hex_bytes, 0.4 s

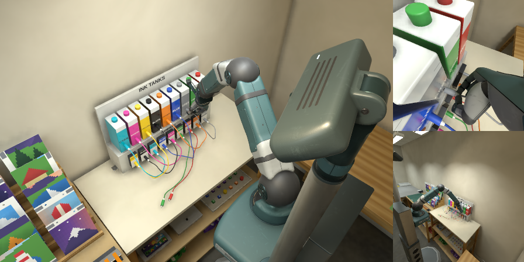R -23 1046 1063, -64 77 -2, 63 54 55, 0, tips 16 38 105, 19 52 107, 7 45 63. Base. Camera 1197, 0 74 68, 100 -1 0

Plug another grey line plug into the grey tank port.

8617F9828800800800FFF800800800800800800800800800800800800
